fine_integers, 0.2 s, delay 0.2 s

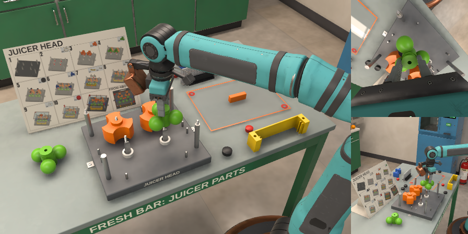R 476 241 184, 0 0 -100, -77 63 0, 39. Base. Camera -252 559 884, 66 -32 -68, -45 -89 -1
47595,24059,18362,13437,-28384,2,3911,0,0,0

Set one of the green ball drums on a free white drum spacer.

47582,24023,16081,13433,-28386,0,2435,4,1,-1
